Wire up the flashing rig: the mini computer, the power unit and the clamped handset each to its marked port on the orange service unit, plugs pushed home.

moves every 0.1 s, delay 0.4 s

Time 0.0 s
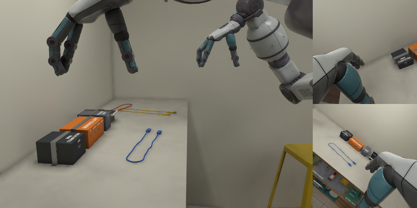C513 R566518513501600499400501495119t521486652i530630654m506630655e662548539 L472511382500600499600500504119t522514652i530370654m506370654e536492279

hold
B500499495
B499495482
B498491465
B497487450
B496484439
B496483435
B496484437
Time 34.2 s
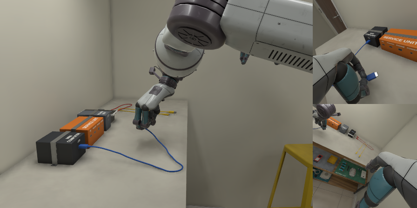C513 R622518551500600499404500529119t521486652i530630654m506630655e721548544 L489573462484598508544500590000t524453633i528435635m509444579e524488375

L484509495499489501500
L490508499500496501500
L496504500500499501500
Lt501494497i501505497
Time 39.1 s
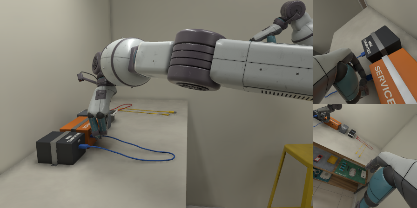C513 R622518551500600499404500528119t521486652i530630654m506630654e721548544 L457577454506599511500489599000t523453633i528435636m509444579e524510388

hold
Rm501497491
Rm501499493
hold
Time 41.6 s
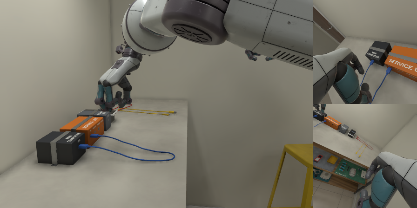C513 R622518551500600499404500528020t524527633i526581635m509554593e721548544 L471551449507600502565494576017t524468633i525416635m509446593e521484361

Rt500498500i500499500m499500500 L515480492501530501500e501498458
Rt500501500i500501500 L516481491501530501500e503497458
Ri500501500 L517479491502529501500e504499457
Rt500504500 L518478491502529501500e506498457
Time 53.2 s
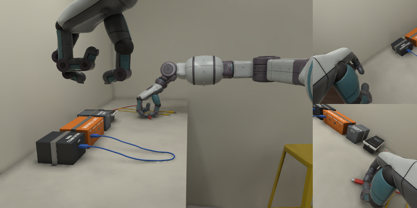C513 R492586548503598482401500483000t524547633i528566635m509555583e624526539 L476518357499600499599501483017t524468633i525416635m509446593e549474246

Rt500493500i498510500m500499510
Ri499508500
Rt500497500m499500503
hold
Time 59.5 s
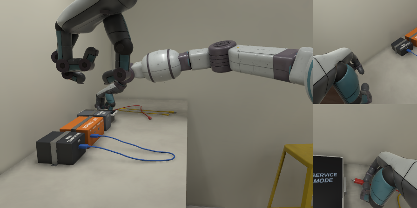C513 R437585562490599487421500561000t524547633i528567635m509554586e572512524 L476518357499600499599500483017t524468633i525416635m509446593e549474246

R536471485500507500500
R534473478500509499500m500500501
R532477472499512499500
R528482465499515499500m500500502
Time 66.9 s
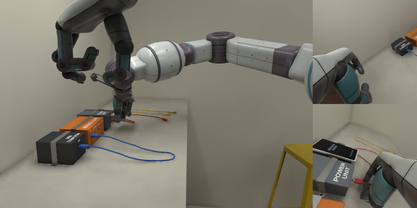C513 R465578504483598505532500595000t524547633i528567635m509555581e567503519 L476518357499600499599501483017t524468633i525416635m509446593e549474246

hold
R498501501
R496500501501500501500t501504499i501496498
R494500500i501495497m500500499
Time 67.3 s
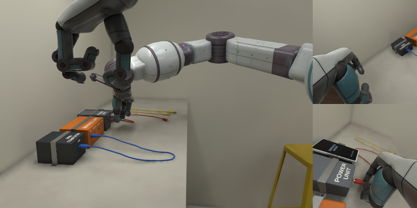C513 R464578504483598505532500595000t524547633i528567635m509555581e567502519 L476518357499600499599501483017t524468633i525416635m509446593e549474246

R494499499t502505498i501494497m500500498
R493499500t502506497
R492500500t503507497i502492496
R491500500t503507497
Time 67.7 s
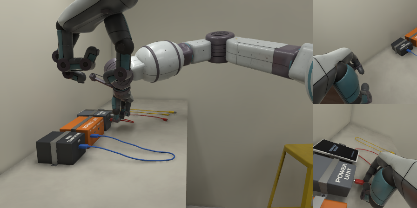C513 R463578505483598506532500595000t523547633i528567635m509555581e566502519 L476517357499600499599501483017t524468633i525416635m509446593e549474246

Rm500501500
hold
R498500499
R500500499
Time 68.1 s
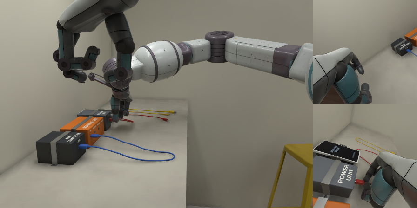C513 R462577505482598506532500595000t522548632i527567636m509555579e565502518 L476517357499600499599501483017t524468633i525416635m509446593e549474246

R500500499
hold
hold
R500500499
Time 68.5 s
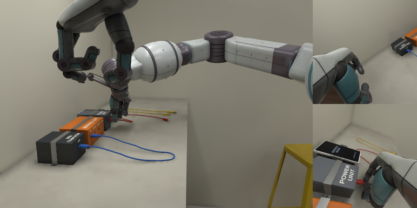C513 R461577505482598506532500595000t522548633i528567636m509556579e565502518 L476517357499600499599501483017t524468633i525416635m509446593e549474246

Rt502503498i500496497m500499503
Rt501497500i499504499m500498509
R501499500t501492500i499510499m500499509
R503498500t501491502i498510500m500500508
R505496500t501492501m499500506
R507490501500495500500t500497500
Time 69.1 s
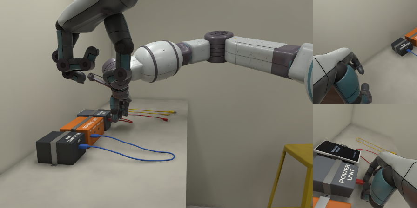C513 R462578505482598506532500595000t523547633i528567636m509555581e565502518 L476518357499600499599501483017t524468633i525416635m509446593e549474246

R509484503500489500500
R514483507500482500500t500501500m500500501
R517486512500475500500
R519491516499471499500e552519527
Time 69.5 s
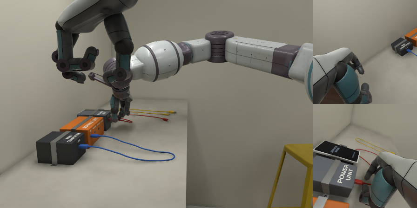C513 R463577504482598506532500595007t524539634i526577635m509554590e566502519 L476518356499600499599501483017t524468633i525416635m509446593e549474246

R520494517499469500500
R521496518500468500500
R521497519500468500500
R522498520499468501500
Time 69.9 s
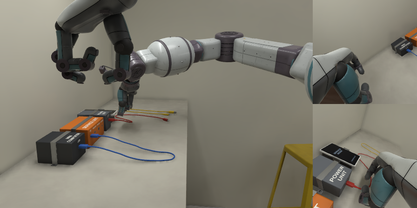C513 R469570508482598500500500600007t524539633i526578635m508554593e585505529 L476518356499600500599501483017t524468633i525416635m509446593e549474246

R522498521499468501500
R522499521499469501500
R521500521499469501500
R521501521499468500500
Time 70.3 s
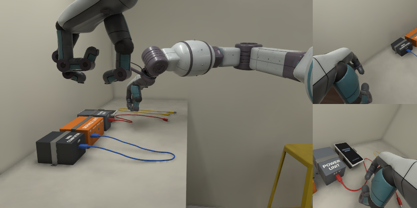C513 R477568514485599493460500591007t524539633i526578635m508554593e604514536 L476518357499600500599501483017t524468633i525416635m509446593e549474246

R521501521499468500500e532518499
R521501521499469501500
R521502521499469500500
R520502520499468500500
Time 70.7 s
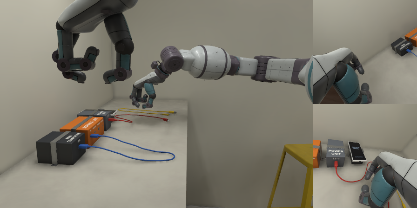C513 R487568523489598486422500562007t524539633i526578635m508554593e626528539 L476517357499600500599501483017t524468633i525416635m509446593e549474246

R519504519499468500500
R517506518499469500500
R516508517500469499500
R513511514500471499500
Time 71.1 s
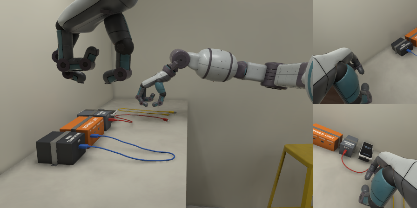C513 R498568532498598482401500513007t524539633i526578635m508554593e637535538 L476517357499600500599501483017t524468633i525416635m509446593e549474246

R510514510499476499500
R506516506499484499500
R503516503500491499500
R501511502500496499500
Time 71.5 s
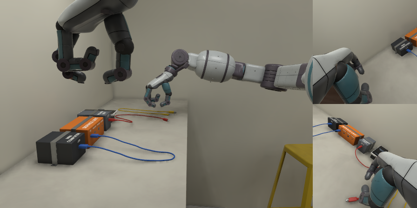C513 R505571539505598483406499466007t524539633i526578635m508554593e634535538 L476517357499600499599501483017t524468633i525416635m509446593e549474246

hold
R500500500
hold
R500500499
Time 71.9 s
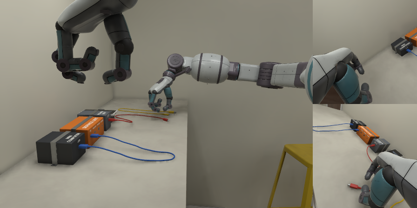C513 R508578542508598484415499448007t524539633i526578635m508554593e631533539 L476518357499600499599501483017t524468633i525416635m509446593e549474246

R502504498
R503508498500501500500
R503512498500502500500
R503514498500502500500
R502513499e504500500
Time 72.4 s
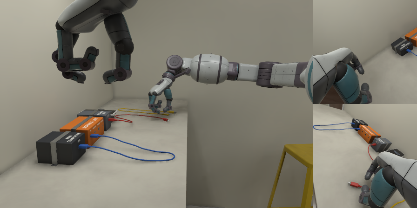C513 R508578542509598484415499447007t524539633i526578635m508554593e630533539 L476518357499600499599501483017t524468633i525416635m509446593e549474246

R501510500
R500507500
R500504500
hold
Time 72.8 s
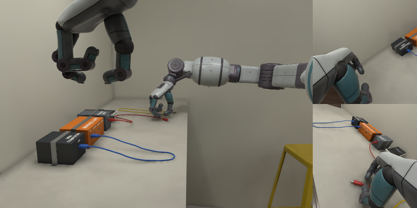C513 R509583541509598484414500449007t524539633i526578635m508554593e632535538 L476518357499600499599501483017t524468633i525416635m509446593e549474246

hold
Rt500503500i501496500
Rt500504500i501495500
Rt500504500i501495500
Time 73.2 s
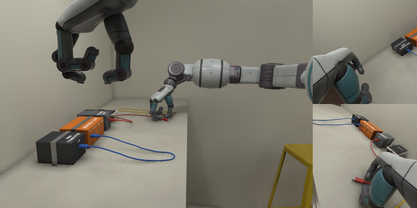C513 R509586541509598484414499449007t524539633i526578635m508554593e633534538 L476518357499600499599501483017t524468633i525416635m509446593e549474246

Rt500503500i500495500
Rt500503500i500495500
Rt500503500i501495500
Rt500503500i501495500
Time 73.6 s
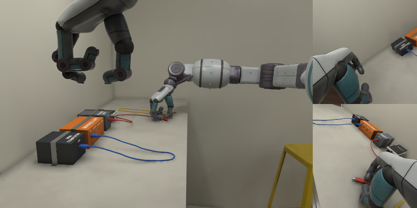C513 R509586541509598484414499449002t524542633i527574636m508554593e633535538 L476518357499600499599501483017t524468633i525416635m509446593e549474246

Rt499500500
Rt500502498i500497498m500500499
Rt501506497i501494496m500500496
Rt500504498i500497498
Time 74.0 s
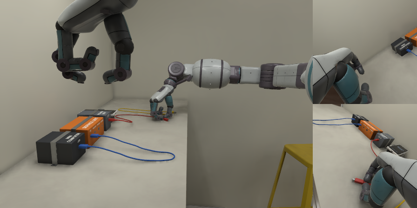C513 R509586541509598484414499449000t524545633i528569636m508554593e633535538 L476518357499600499599501483017t524468633i525416635m509446593e549474246

Rm500500496
Rt500503499m500500496
Rm500500496
R500497500m500500496
